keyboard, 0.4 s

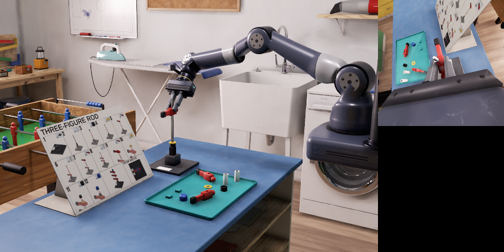R -66 419 1835, -36 71 -61, -86 0 51, 18. Base. Camera 1407, 0 26 97, 100 0 0

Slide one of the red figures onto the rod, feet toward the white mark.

> f56 x8
